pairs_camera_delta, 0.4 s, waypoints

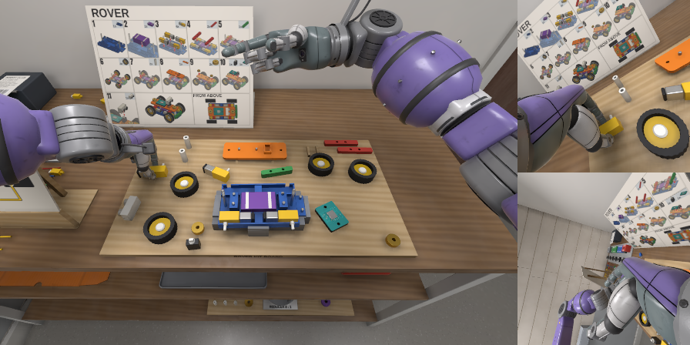R -13 -181 349, -67 42 -61, -73 -22 65, 52, tips 15 1 124, 15 92 125, 7 44 75, -10 41 66. L -246 -8 555, 0 64 77, 10 76 -64, 8, tips 15 -30 124, 15 -64 125, 7 -43 74, -10 -40 66. Base. Head 0 50. Camera 1254, 0 -64 -77

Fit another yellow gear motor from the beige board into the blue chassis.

R: position x=-3 y=-1 z=+1 grip=-1 thumb thumb_x=+0 thumb_y=+0 thumb_z=+0 index index_x=+0 index_y=-1 index_z=+0 middle middle_x=+0 middle_y=+0 middle_z=+0 ring ring_x=+0 ring_y=+0 ring_z=-1 | L: position x=+0 y=-1 z=-2 rotation rx=+0.0 ry=+0.3 rz=+0.4 grip=-8 thumb thumb_x=+2 thumb_y=-15 thumb_z=-4 index index_x=+3 index_y=+15 index_z=-5 middle middle_x=+0 middle_y=+0 middle_z=-2 ring ring_x=+0 ring_y=+0 ring_z=-2
